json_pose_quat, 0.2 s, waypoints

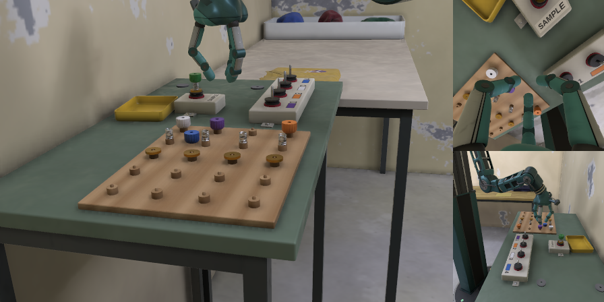R 477 7 107, 0 0 -100, -79 -61 0, 32, tips 0 -24 152, 21 12 153, -21 12 152. Base. Camera -68 785 292, 54 -77 -34, -83 -56 -4
{"arm": {"position": [0.477, 0.007, 0.107], "rotation": [0.001, 0.897, -0.441, 0.000], "gripper": 0.032, "thumb": [0.000, -0.024, 0.152], "index": [0.021, 0.012, 0.153], "middle": [-0.021, 0.012, 0.152]}, "base": [0.000, 0.000, 0.000]}

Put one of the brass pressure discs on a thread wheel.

{"arm": {"position": [0.472, 0.108, 0.107], "rotation": [0.000, 0.911, -0.412, 0.000], "gripper": 0.033, "thumb": [0.000, -0.025, 0.152], "index": [0.021, 0.012, 0.152], "middle": [-0.022, 0.012, 0.152]}}
